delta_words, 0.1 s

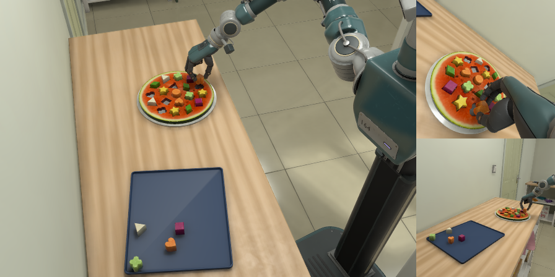R -32 997 1210, 0 100 -1, -99 0 -13, 22, tips 16 27 124, 24 65 125, 6 63 125, -10 43 56, -22 42 51. Base. Camera 1067, 0 74 67, 100 0 0

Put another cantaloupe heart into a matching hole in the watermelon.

R left 2 down 7 tipnear 1 cw 1 close 14t501510498i499495499m501495498r500499500l501500500
